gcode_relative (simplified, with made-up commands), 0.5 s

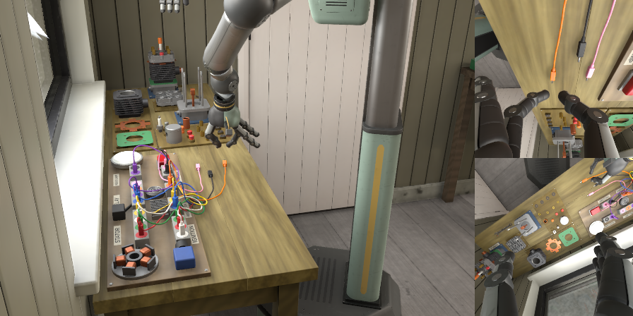R 546 40 455, 0 0 -100, 0 100 0, 126, tips 0 -75 145, 23 74 147, 0 74 147, -23 74 147. L 347 249 83, 12 -32 -94, 94 33 0, 13, tips 0 16 145, 23 -98 133, 0 -15 147, -23 -101 130. Base. Camera -32 1587 686, 22 -88 -43, -97 -24 -1

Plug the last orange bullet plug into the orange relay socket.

T1 G91 G1 X-0.3 Y0.2 Z0.2
T2 G91 G1 X-1.2 Y-3.5 Z-7.8 A-0.3 B0.0 C0.0 S14.0
T2 M100 (thumb) 0.0 1.3 0.0
